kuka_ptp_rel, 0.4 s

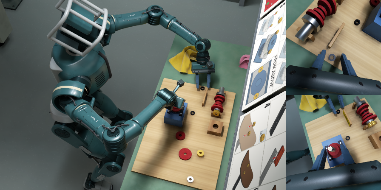R joints 108 42 -107 106 -70 51 -14, 480 -67 1001, 16 51 -84, 95 -31 -1, 41. L joints 84 33 -93 66 115 -61 126, 600 123 903, 10 -54 -84, -98 -20 1, 43. Torso joints 370. Base. Camera 558 -1147 2521, -13 58 -80, 99 16 -4

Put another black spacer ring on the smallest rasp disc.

R: PTP_REL {A1 -3.08, A2 8.27, A3 -1.23, A4 -1.04, A5 -1.76, A6 -0.31, A7 -4.47}
R: GRIP(58.1)
L: PTP_REL {A1 -1.46, A2 -0.33, A3 0.16, A4 -0.92, A5 -0.22, A6 0.76, A7 -1.08}
L: GRIP(11.4)
